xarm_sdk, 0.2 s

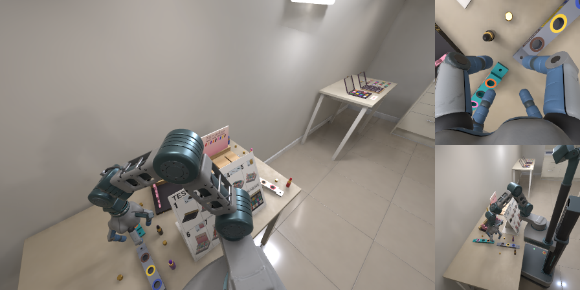R 409 300 96, 0 0 -100, -22 98 0, 74, tips 0 -47 158, 47 0 157, 0 47 158, -47 0 157. Base. Camera 17 127 759, 70 -33 -63, -43 -90 0
arm.set_servo_cartesian([408.5, 300.5, 96.4, 179.9, 0.2, -167.4])
arm.set_gripper_position(395)
arm.move_thumb(0.0, -46.7, 157.6)
arm.move_index(47.1, 0.0, 157.0)
arm.move_middle(0.0, 46.8, 157.5)
arm.move_ring(-46.9, 0.0, 157.2)
base.move(0.0, 0.0, 0.0)

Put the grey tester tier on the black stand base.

arm.set_servo_cartesian([357.4, 294.2, 92.3, 179.9, 0.2, -152.0])
arm.set_gripper_position(392)
arm.move_thumb(0.0, -47.1, 157.2)
arm.move_index(47.8, 0.0, 157.1)
arm.move_middle(0.0, 46.8, 157.1)
arm.move_ring(-47.7, 0.0, 157.3)
